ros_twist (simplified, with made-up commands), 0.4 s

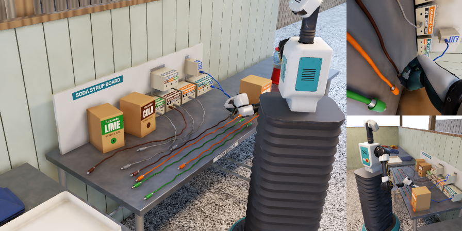R 227 -493 21, -37 -56 -74, 82 -57 3, 0, tips 14 39 122, 16 57 124, 6 43 71, -10 40 63, -21 39 57. Base. Camera 434 1684 1053, 7 -89 -44, -100 -8 1

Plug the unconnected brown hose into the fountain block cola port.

twist: {linear: {x: 0.000, y: -0.002, z: -0.014}, angular: {x: 0.00, y: 0.00, z: 0.00}}
gripper: {position: 0.011}
thumb: {thumb_x: -0.002, thumb_y: -0.003, thumb_z: 0.000}
index: {index_x: -0.001, index_y: 0.002, index_z: -0.001}
middle: {middle_x: 0.000, middle_y: 0.000, middle_z: -0.001}
ring: {ring_x: 0.000, ring_y: 0.000, ring_z: -0.001}
little: {little_x: 0.000, little_y: 0.000, little_z: 0.000}
cmd_vel: {linear: {x: 0.000, y: 0.000}, angular: {z: 0.000}}
